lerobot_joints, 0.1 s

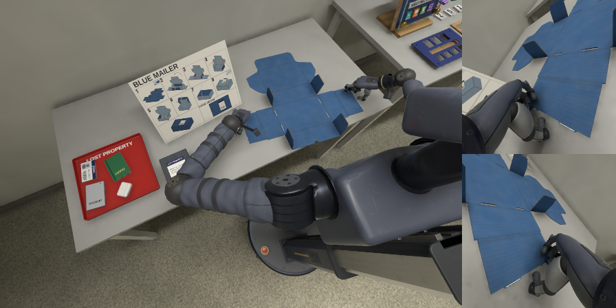R joints 13 49 -8 83 79 -63 -49, 527 -394 2, 5 5 -100, 74 67 7, 26, tips 16 18 107, 17 75 107, 6 44 75, -10 40 66, -22 39 59. L joints 38 56 -63 108 48 -41 15, 501 189 1, 6 -5 -100, -79 61 -7, 25, tips 16 -19 106, 16 -75 107, 6 -44 74, -10 -40 66, -21 -39 60. Torso joints 677. Base. Camera 21 371 880, 37 -9 -92, -25 -97 -1
{"right_j1.pos": 13.3, "right_j2.pos": 48.5, "right_j3.pos": -8.1, "right_j4.pos": 83.2, "right_j5.pos": 78.6, "right_j6.pos": -63.4, "right_j7.pos": -48.7, "right_grip.pos": 27, "right_thumb_x.pos": 15.8, "right_thumb_y.pos": 18.4, "right_thumb_z.pos": 106.5, "right_index_x.pos": 16.5, "right_index_y.pos": 75.3, "right_index_z.pos": 107.3, "right_middle_x.pos": 6.0, "right_middle_y.pos": 43.5, "right_middle_z.pos": 74.8, "right_ring_x.pos": -10.0, "right_ring_y.pos": 40.2, "right_ring_z.pos": 65.8, "right_little_x.pos": -21.5, "right_little_y.pos": 39.1, "right_little_z.pos": 59.3, "left_j1.pos": 37.5, "left_j2.pos": 55.8, "left_j3.pos": -62.6, "left_j4.pos": 108.2, "left_j5.pos": 48.4, "left_j6.pos": -41.2, "left_j7.pos": 15.2, "left_grip.pos": 27, "left_thumb_x.pos": 15.9, "left_thumb_y.pos": -18.8, "left_thumb_z.pos": 106.3, "left_index_x.pos": 16.3, "left_index_y.pos": -74.9, "left_index_z.pos": 107.4, "left_middle_x.pos": 6.1, "left_middle_y.pos": -43.6, "left_middle_z.pos": 74.3, "left_ring_x.pos": -9.9, "left_ring_y.pos": -40.3, "left_ring_z.pos": 66.2, "left_little_x.pos": -21.0, "left_little_y.pos": -39.0, "left_little_z.pos": 59.9, "t1.pos": 677.4, "forward.pos": 0.0, "left.pos": 0.0, "turn_left.pos": 0.0}

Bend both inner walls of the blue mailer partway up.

{"right_j1.pos": 13.1, "right_j2.pos": 48.0, "right_j3.pos": -8.4, "right_j4.pos": 82.9, "right_j5.pos": 78.2, "right_j6.pos": -62.8, "right_j7.pos": -48.9, "right_grip.pos": 27, "right_thumb_x.pos": 15.8, "right_thumb_y.pos": 18.4, "right_thumb_z.pos": 106.6, "right_index_x.pos": 16.5, "right_index_y.pos": 75.4, "right_index_z.pos": 107.3, "right_middle_x.pos": 6.0, "right_middle_y.pos": 43.5, "right_middle_z.pos": 74.9, "right_ring_x.pos": -10.0, "right_ring_y.pos": 40.2, "right_ring_z.pos": 65.7, "right_little_x.pos": -21.3, "right_little_y.pos": 39.1, "right_little_z.pos": 59.1, "left_j1.pos": 37.1, "left_j2.pos": 54.8, "left_j3.pos": -62.7, "left_j4.pos": 107.4, "left_j5.pos": 47.5, "left_j6.pos": -41.0, "left_j7.pos": 15.4, "left_grip.pos": 27, "left_thumb_x.pos": 16.4, "left_thumb_y.pos": -17.9, "left_thumb_z.pos": 106.2, "left_index_x.pos": 16.2, "left_index_y.pos": -75.0, "left_index_z.pos": 107.5, "left_middle_x.pos": 6.1, "left_middle_y.pos": -43.6, "left_middle_z.pos": 75.0, "left_ring_x.pos": -10.7, "left_ring_y.pos": -40.4, "left_ring_z.pos": 66.2, "left_little_x.pos": -20.7, "left_little_y.pos": -39.0, "left_little_z.pos": 60.0, "t1.pos": 677.4, "forward.pos": -0.1, "left.pos": 0.0, "turn_left.pos": 0.0}
